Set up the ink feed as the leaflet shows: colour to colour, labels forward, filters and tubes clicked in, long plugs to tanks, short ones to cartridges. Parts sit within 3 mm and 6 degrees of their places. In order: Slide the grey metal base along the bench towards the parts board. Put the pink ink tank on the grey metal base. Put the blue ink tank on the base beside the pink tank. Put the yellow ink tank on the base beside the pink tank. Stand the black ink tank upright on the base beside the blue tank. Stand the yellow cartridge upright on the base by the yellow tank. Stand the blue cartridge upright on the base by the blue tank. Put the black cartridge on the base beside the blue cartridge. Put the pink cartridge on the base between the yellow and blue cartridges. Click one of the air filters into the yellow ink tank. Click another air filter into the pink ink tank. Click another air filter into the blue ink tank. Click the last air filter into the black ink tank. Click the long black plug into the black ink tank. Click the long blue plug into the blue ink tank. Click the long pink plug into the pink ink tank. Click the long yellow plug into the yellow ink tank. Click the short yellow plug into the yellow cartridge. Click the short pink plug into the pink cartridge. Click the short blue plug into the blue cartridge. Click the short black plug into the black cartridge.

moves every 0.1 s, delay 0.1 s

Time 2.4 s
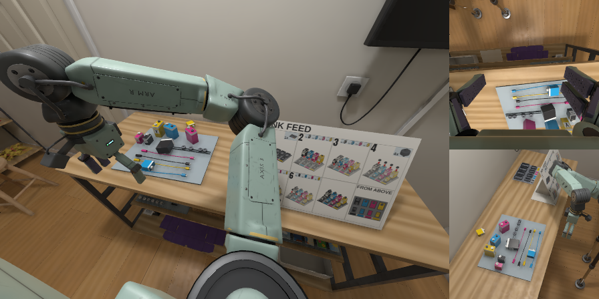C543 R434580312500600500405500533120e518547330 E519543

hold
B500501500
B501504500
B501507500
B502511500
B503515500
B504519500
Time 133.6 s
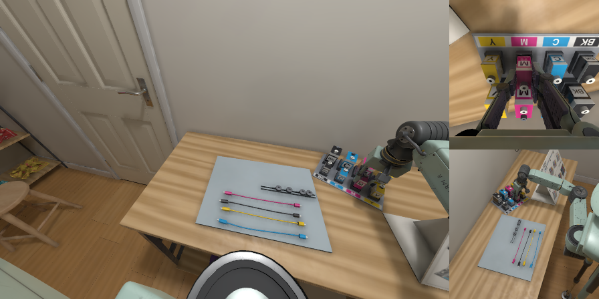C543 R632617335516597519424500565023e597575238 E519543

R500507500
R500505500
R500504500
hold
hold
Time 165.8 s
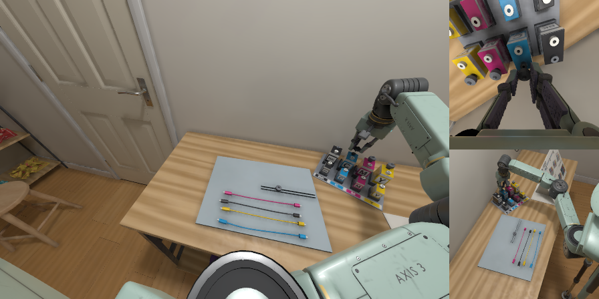C543 R637602362522596515444500583020e593561270 E519543

R500505500
R500504500
R500504500
R500505500
hold
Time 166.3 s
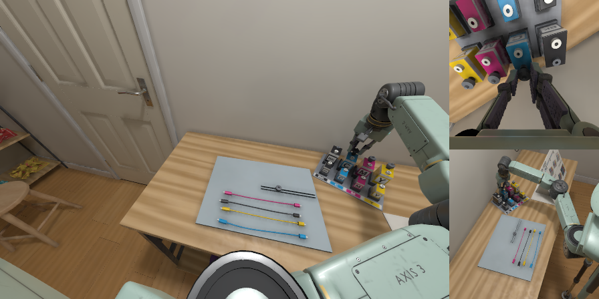C543 R637604363522596515444500583020e593562270 E519543

R500506500
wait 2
R500503501499499500500
R500501501
hold
R499501500
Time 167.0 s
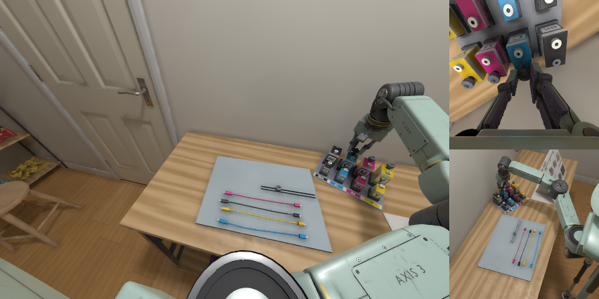C543 R637604363522596515444500583020e593562270 E519543

hold
R499501499
R500501498
hold
R501501499
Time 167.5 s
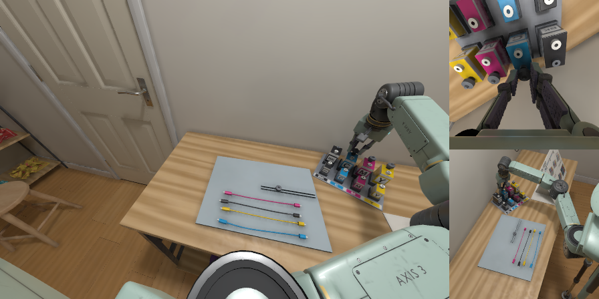C543 R636604362522596515444500583020e593562269 E519543

R502501499
R502501500
R502502501
R500502502
R499502502
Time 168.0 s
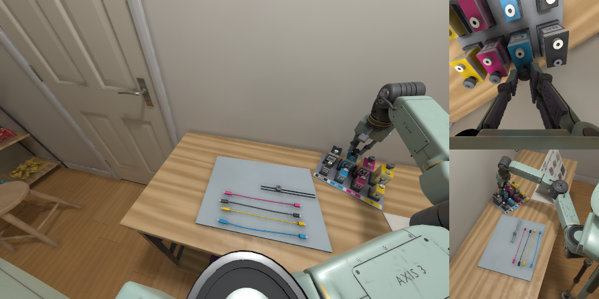C543 R637604362522596515444500583020e593562270 E519543

R499504501
R499506500
hold
hold
R500503502
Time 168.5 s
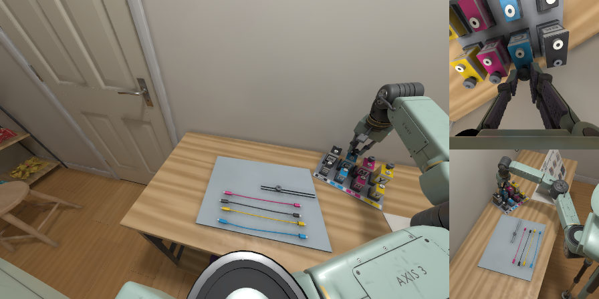C543 R637604362523596515444500583020e593562269 E519543

R500501503
R499501503
R498501502
R498501501
R498501500
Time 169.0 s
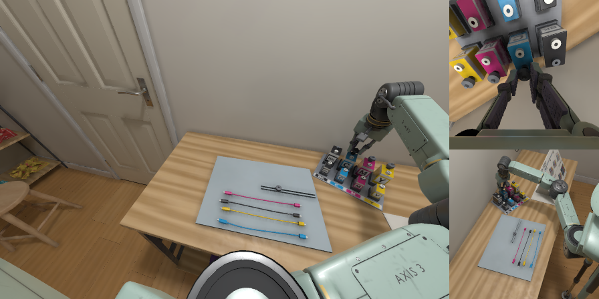C543 R636604363522596515444500583020e593561270 E519543

R499502499
R499502498
R501501497500501500500
R502501498
R503501498
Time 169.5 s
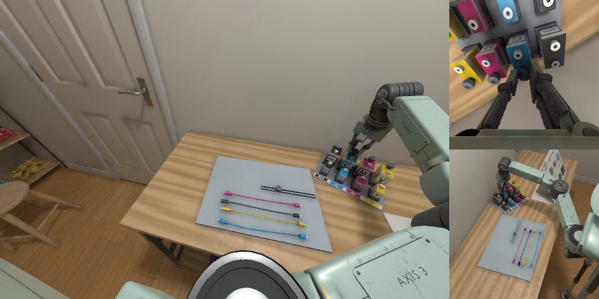C543 R636604362523596515444500583020e593561269 E519543

R503502499
R503502500
R503502501
R503502502
R502503502
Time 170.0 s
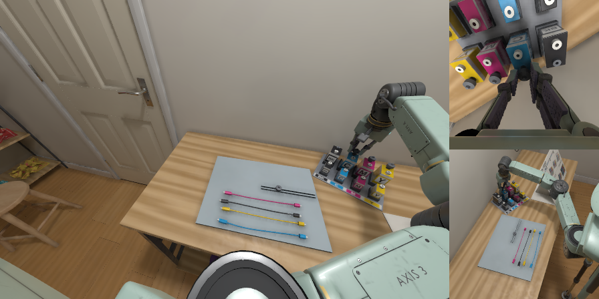C543 R637604362522596515444500583020e593561270 E519543

R501503502
R500503502
R500505500
R500507498
hold
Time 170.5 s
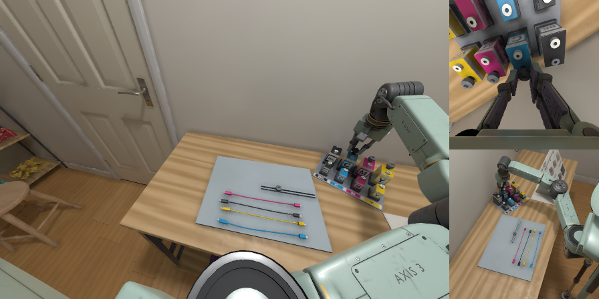C543 R637604363522596515444500583020e593562270 E519543

hold
hold
R503503502
R503501504499500499500
R501501503
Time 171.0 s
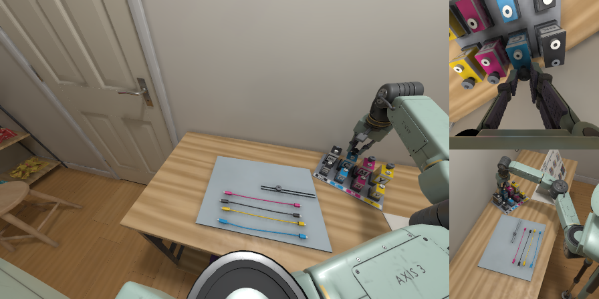C543 R637604363523596515444500583020e593561270 E519543

R499501501
R499501500
R499501499
R498501498
hold
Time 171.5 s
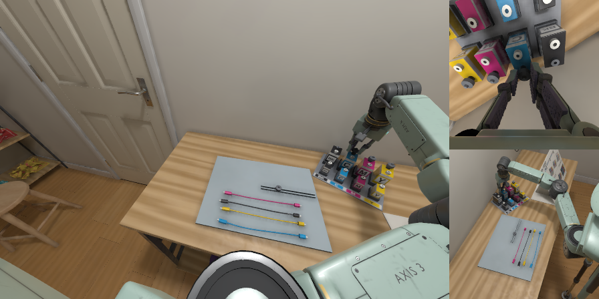C543 R636604363523596514444501583020e593561270 E519543

R500501498
R501501497
hold
R502501498
R503501499
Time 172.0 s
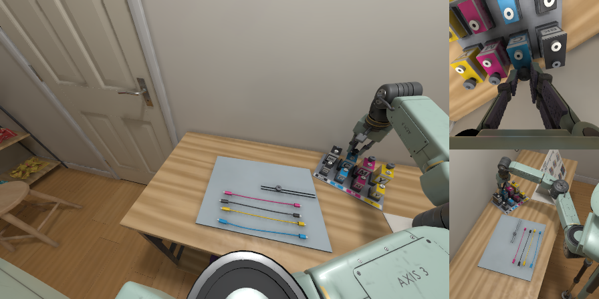C543 R636604362523596515444501583020e593561269 E519543

R504501499
R503501500
R503501501
R502502502
R502502503
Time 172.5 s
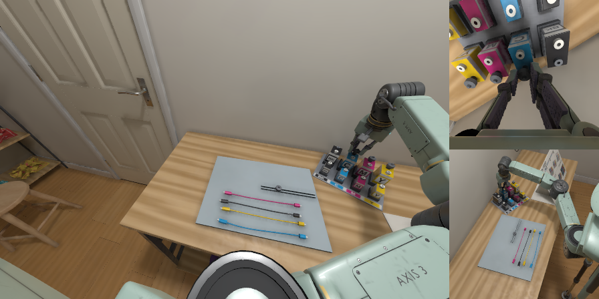C543 R637604362523596515444501583020e593561269 E519543

R501502503
R500502503
R500502503
R499503503
R498505501
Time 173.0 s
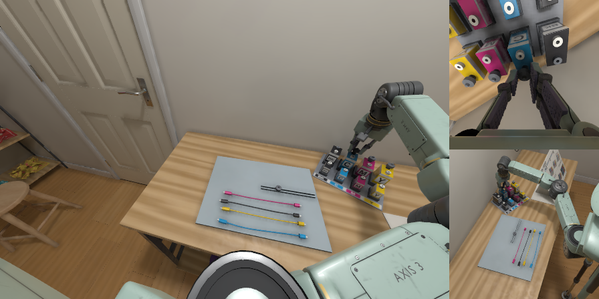C543 R637604363523596514444501583020e593561271 E519543

R498507499
hold
hold
hold
R500503503
R500501505
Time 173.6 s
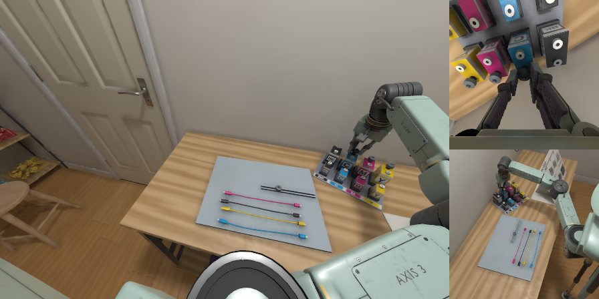C543 R637604362524596514444501583020e593561270 E519543

R499501505500500501500
R498501503
R498502501
R497502500
R497502499
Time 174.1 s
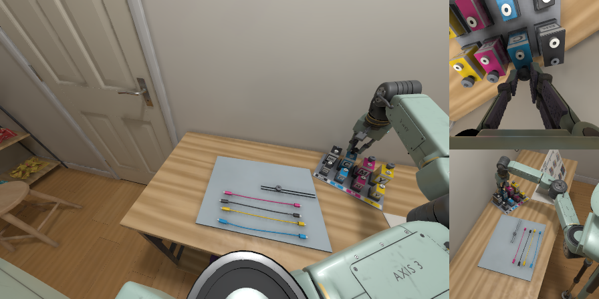C543 R636604363523596514444501583020e592561271 E519543

R498502499
R499502498
R499502498
R500501498
R501500498
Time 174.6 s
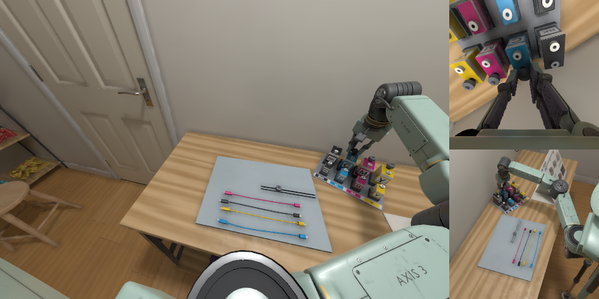C543 R635604362523596515444501583020e593561269 E519543

R502501498
R502501498
R503501498
R503501499
R503501500
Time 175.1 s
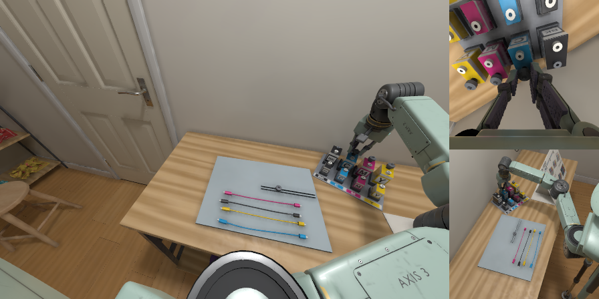C543 R636604361523596514444501583020e593561268 E519543

R503501502
R503501502
R503502502
R502502503
R501502504
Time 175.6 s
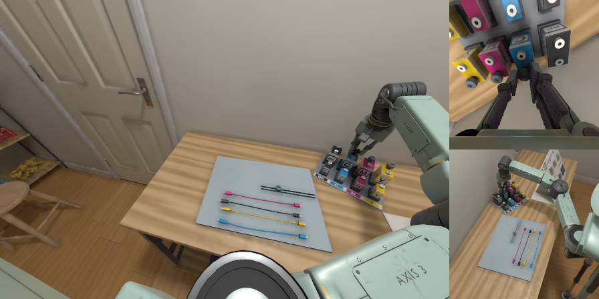C543 R638604362523596514444501583020e593561270 E519543

R500502504
R499503503
R498501503
R497502503
R497504500
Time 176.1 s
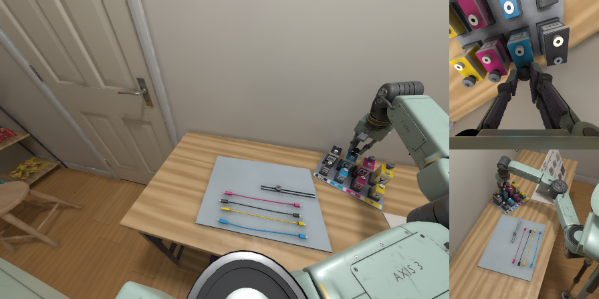C543 R637604363523596514444501583020e592561271 E519543

R498506497
R499506497
hold
hold
R498502500
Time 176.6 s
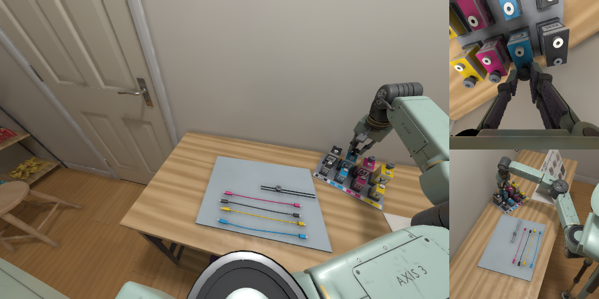C543 R637604363524596515445501583020e593561269 E519543

R498498500
R498498500
R498498500499500500500
R498501500
R499503501
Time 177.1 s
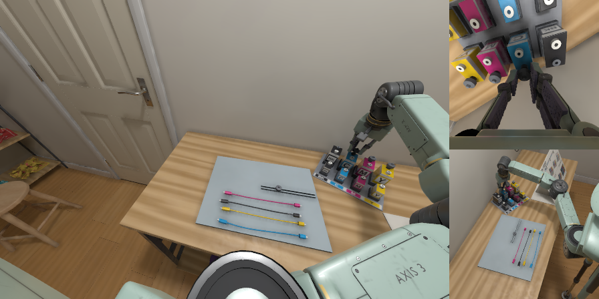C543 R636603362523596514444502583020e593561270 E519543

R500505500
R500505500
R501506500
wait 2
R502503503
R503501505
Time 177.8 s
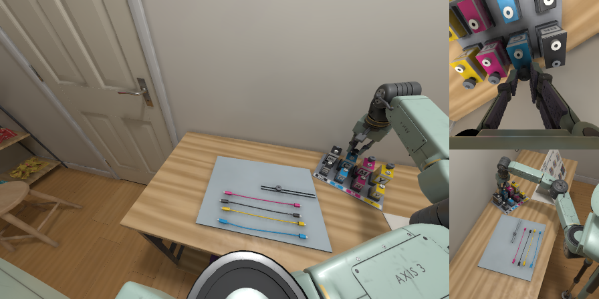C543 R636604363523596514444501583020e593561270 E519543

R501501505
R498501503
R497501501
R497502500
R498502499
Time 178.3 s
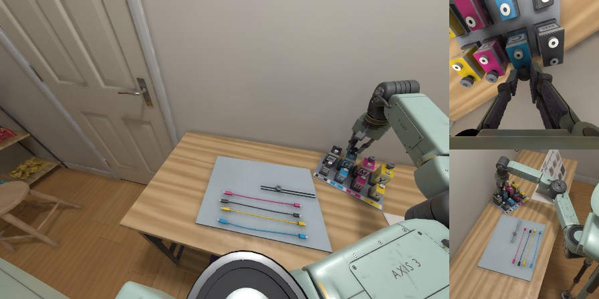C543 R636604364523596513444502583020e592561271 E519543

R498502498
R498502498e502505496
R499502498
R500501497
R500501496
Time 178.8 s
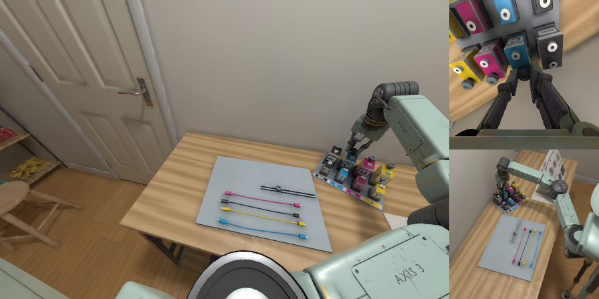C543 R635604363523596514444501583020e593562270 E519543

R501501496
R502501497
R503501497
R503501498
R504501498500500500500
